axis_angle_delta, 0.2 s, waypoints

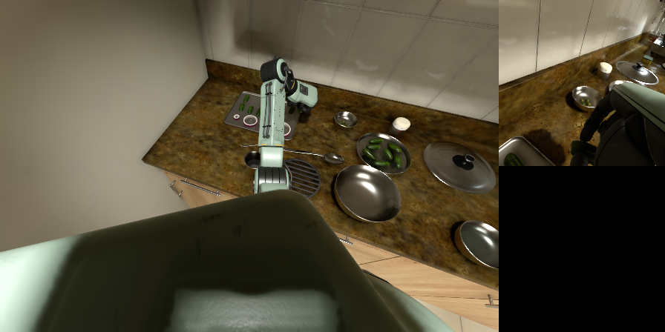R 411 646 966, 14 32 -94, 95 -32 3, 9, tips 23 36 129, 24 74 131, 8 54 76, -14 52 67. Base. Head 76 58. Camera 47 68 1526, 13 51 -85, 97 -24 0

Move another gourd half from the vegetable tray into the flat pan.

position: 1.3 -2.9 3.1; rotation: 0.30 -0.38 0.87 5.1; gripper: 0.0; thumb: 0.1 1.2 -0.5; index: 0.2 -1.1 -0.6; middle: 0.0 0.0 0.0; ring: 0.0 0.0 0.0
base: 0.0 0.0 0.0
